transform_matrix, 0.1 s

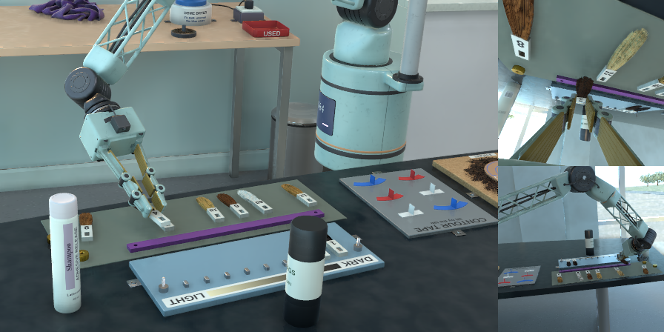R 833 647 77, -27 81 -52, -95 -32 0, 23. Camera 1170 2195 839, -31 -87 -39, -95 32 5
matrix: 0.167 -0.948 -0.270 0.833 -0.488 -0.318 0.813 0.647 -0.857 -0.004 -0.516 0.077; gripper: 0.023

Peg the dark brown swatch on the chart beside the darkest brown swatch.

matrix: 0.155 -0.956 -0.249 0.785 -0.492 -0.293 0.820 0.676 -0.857 -0.004 -0.516 0.078; gripper: 0.021
